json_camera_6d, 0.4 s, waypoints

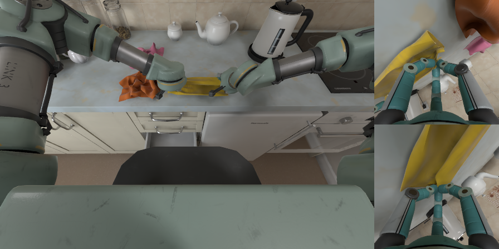R 169 -191 614, 0 -26 96, -2 -96 -26, 0, tips 0 -5 145, 8 7 142, -5 7 145. L -48 -204 627, 0 -26 97, -97 -22 -6, 3, tips 0 7 147, 9 -6 146, -8 -6 147. Base. Head 0 60. Camera 1384, 0 -50 -87
{"right": {"position": [0.169, -0.191, 0.614], "rotation": [-1.000, 0.020, 0.003, -0.020, -0.965, -0.262], "gripper": 0.000, "thumb": [0.000, -0.005, 0.145], "index": [0.008, 0.007, 0.142], "middle": [-0.005, 0.007, 0.145]}, "left": {"position": [-0.048, -0.204, 0.627], "rotation": [-0.226, 0.940, 0.255, -0.974, -0.218, -0.059], "gripper": 0.003, "thumb": [0.000, 0.007, 0.147], "index": [0.009, -0.006, 0.146], "middle": [-0.008, -0.006, 0.147]}, "base": [0.000, 0.000, 0.000], "head": [-0.002, 1.046]}

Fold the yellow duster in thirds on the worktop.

{"right": {"position": [0.169, -0.191, 0.613], "rotation": [-1.000, 0.024, 0.005, -0.025, -0.965, -0.261], "gripper": 0.033, "thumb": [0.000, -0.025, 0.147], "index": [0.022, 0.013, 0.147], "middle": [-0.022, 0.013, 0.147]}, "left": {"position": [-0.049, -0.205, 0.625], "rotation": [-0.226, 0.940, 0.256, -0.974, -0.218, -0.059], "gripper": 0.032, "thumb": [0.000, 0.026, 0.147], "index": [0.022, -0.012, 0.147], "middle": [-0.022, -0.012, 0.147]}, "base": [0.000, 0.000, 0.000], "head": [-0.002, 1.046]}
